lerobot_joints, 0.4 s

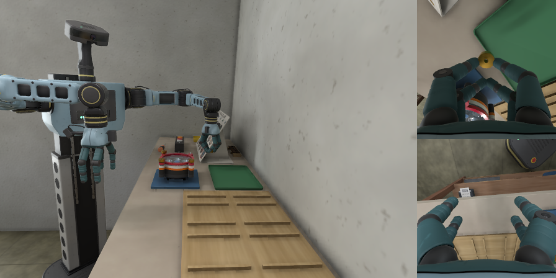R joints 103 40 -100 95 -81 87 102, 501 -163 162, 1 0 -100, -66 75 -1, 87, tips 19 -52 131, 19 52 131, -19 52 131, -19 -52 131. L joints 96 77 -97 101 -90 88 35, 454 400 115, 1 1 -100, 98 20 1, 19, tips 18 17 131, 19 -18 131, -19 -6 127, -19 6 127. Torso joints 702. Base. Camera 1146 -446 422, -62 75 -23, 76 65 5
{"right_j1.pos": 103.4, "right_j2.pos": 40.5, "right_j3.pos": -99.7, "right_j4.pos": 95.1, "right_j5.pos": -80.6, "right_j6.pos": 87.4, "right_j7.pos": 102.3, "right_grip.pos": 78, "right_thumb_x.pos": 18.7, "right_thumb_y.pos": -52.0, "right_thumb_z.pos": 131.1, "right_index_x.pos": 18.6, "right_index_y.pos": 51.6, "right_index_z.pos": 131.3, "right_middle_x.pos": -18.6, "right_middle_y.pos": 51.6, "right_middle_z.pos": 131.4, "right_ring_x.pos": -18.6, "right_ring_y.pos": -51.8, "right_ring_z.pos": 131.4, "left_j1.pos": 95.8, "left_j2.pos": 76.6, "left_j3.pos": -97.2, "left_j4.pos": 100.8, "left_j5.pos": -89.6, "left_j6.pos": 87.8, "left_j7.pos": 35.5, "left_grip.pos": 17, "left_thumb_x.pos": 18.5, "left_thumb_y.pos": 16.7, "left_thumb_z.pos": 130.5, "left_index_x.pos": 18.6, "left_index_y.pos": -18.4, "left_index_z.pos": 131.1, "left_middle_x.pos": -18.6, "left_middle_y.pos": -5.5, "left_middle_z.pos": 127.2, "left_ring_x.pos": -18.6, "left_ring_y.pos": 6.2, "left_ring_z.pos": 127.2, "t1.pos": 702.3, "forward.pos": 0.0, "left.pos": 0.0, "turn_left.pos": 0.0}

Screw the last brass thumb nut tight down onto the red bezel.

{"right_j1.pos": 103.3, "right_j2.pos": 40.5, "right_j3.pos": -99.8, "right_j4.pos": 95.2, "right_j5.pos": -80.8, "right_j6.pos": 87.2, "right_j7.pos": 102.3, "right_grip.pos": 79, "right_thumb_x.pos": 18.7, "right_thumb_y.pos": -52.0, "right_thumb_z.pos": 131.4, "right_index_x.pos": 18.6, "right_index_y.pos": 51.8, "right_index_z.pos": 131.3, "right_middle_x.pos": -18.6, "right_middle_y.pos": 51.9, "right_middle_z.pos": 131.4, "right_ring_x.pos": -18.6, "right_ring_y.pos": -51.9, "right_ring_z.pos": 131.6, "left_j1.pos": 99.6, "left_j2.pos": 73.7, "left_j3.pos": -96.4, "left_j4.pos": 106.1, "left_j5.pos": -86.8, "left_j6.pos": 92.2, "left_j7.pos": 92.3, "left_grip.pos": 4, "left_thumb_x.pos": 18.5, "left_thumb_y.pos": 4.1, "left_thumb_z.pos": 125.8, "left_index_x.pos": 18.6, "left_index_y.pos": 2.3, "left_index_z.pos": 123.0, "left_middle_x.pos": -18.6, "left_middle_y.pos": 2.2, "left_middle_z.pos": 123.5, "left_ring_x.pos": -18.6, "left_ring_y.pos": -2.2, "left_ring_z.pos": 123.3, "t1.pos": 703.7, "forward.pos": 0.1, "left.pos": 0.0, "turn_left.pos": 0.0}
